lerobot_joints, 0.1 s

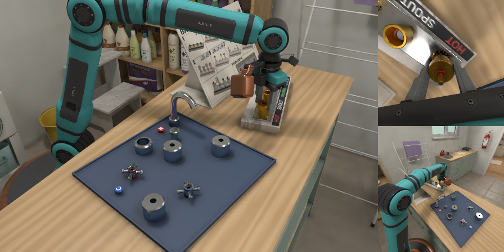R joints 11 14 86 0 80 135, 787 -136 80, 1 0 -100, 56 -83 0, 45. Base. Camera 567 -1077 652, -2 82 -58, 100 2 -1
{"j1.pos": 10.7, "j2.pos": 13.8, "j3.pos": 85.9, "j4.pos": 0.2, "j5.pos": 79.7, "j6.pos": 135.0, "grip.pos": 41, "forward.pos": 0.0, "left.pos": 0.0, "turn_left.pos": 0.0}

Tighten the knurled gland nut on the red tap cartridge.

{"j1.pos": 10.7, "j2.pos": 13.9, "j3.pos": 85.8, "j4.pos": 0.2, "j5.pos": 80.2, "j6.pos": 135.4, "grip.pos": 32, "forward.pos": 0.0, "left.pos": 0.0, "turn_left.pos": 0.0}
